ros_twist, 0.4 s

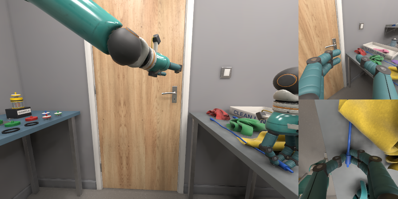R 557 -289 17, -1 0 -100, 20 -98 0, 7, tips 0 -13 144, 12 11 146, -12 11 146. L 630 42 296, 92 -37 -10, -38 -92 -7, 37, tips 0 28 145, 12 -26 147, -12 -27 147. Base. Camera 198 22 240, 96 24 -14, 24 -97 0

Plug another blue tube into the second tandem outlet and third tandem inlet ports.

right_twist: {linear: {x: -0.001, y: -0.002, z: 0.128}, angular: {x: 0.01, y: 0.00, z: 0.01}}
right_gripper: {position: 0.000}
right_thumb: {thumb_x: 0.000, thumb_y: 0.000, thumb_z: 0.000}
right_index: {index_x: 0.000, index_y: 0.000, index_z: 0.000}
right_middle: {middle_x: 0.000, middle_y: 0.000, middle_z: 0.000}
left_twist: {linear: {x: -0.053, y: -0.095, z: -0.060}, angular: {x: -0.01, y: 0.04, z: -0.11}}
left_gripper: {position: 0.039}
left_thumb: {thumb_x: 0.000, thumb_y: 0.000, thumb_z: 0.000}
left_index: {index_x: 0.000, index_y: 0.000, index_z: 0.000}
left_middle: {middle_x: 0.000, middle_y: 0.000, middle_z: 0.000}
cmd_vel: {linear: {x: 0.000, y: 0.000}, angular: {z: 0.000}}
